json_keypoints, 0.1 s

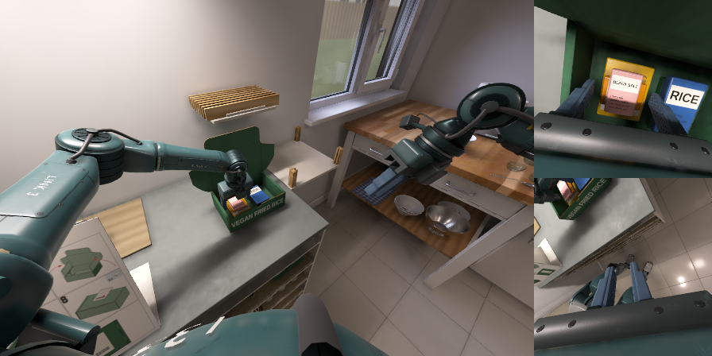R 453 -164 276, 1 41 -91, 46 -81 -36, 22. L 555 228 49, 15 15 -98, 72 -70 0, 83. Base. Head 12 40. Camera 113 17 558, 75 16 -64, 20 -98 0
{"right": {"points": [451.1, -213.1, 385.3, 442.9, -146.3, 283.7, 462.2, -180.8, 268.4]}, "left": {"points": [536.7, 209.8, 166.4, 591.4, 191.8, 49.3, 517.9, 263.4, 48.9]}, "base": [0.0, 0.0, 0.000], "head": [0.203, 0.692]}

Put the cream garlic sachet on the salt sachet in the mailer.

{"left": {"points": [536.7, 209.9, 167.5, 591.4, 191.8, 50.4, 518.0, 263.4, 49.9]}, "base": [0.1, 0.1, 0.000]}
